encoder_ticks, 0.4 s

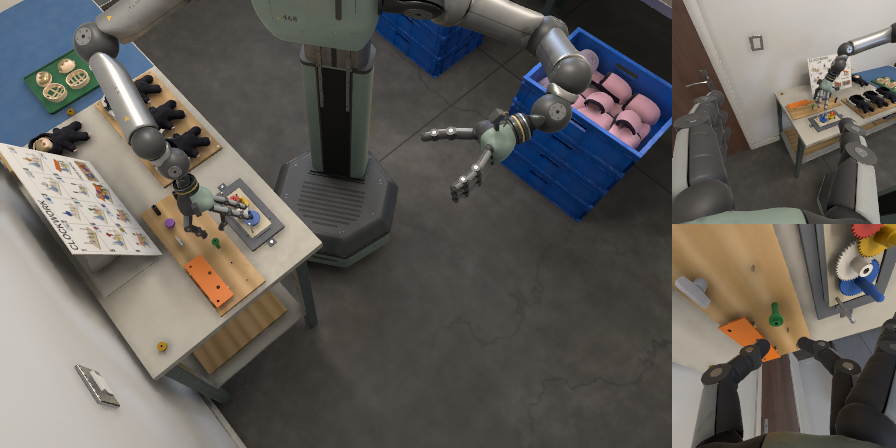R joints 57 55 -79 102 -53 -19 0, 539 -208 906, 27 28 -92, -59 80 7, 31, tips 0 -26 145, 23 103 129, 0 23 146, -23 102 129. L joints -30 59 57 121 -62 39 145, 439 344 1270, 52 -82 -25, -86 -51 -10, 126, tips 0 76 145, 23 -74 147, 0 -74 147, -23 -74 147. Torso joints 858. Base. Camera 1028 262 2175, -41 -10 -91, -21 98 -1
2697,2669,1150,3214,1446,1833,2044,31,0,-26,145,23,103,129,0,23,146,-23,102,129,1704,2716,2694,3426,1340,2487,3699,126,0,76,145,23,-74,147,0,-74,147,-23,-74,147,858,0,0,2048

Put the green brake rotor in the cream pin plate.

2672,2640,1140,3155,1487,1826,2012,31,0,-26,145,23,102,129,0,24,146,-23,102,129,1703,2715,2694,3426,1340,2488,3699,126,0,76,145,23,-74,147,0,-74,147,-23,-74,147,858,0,0,2048
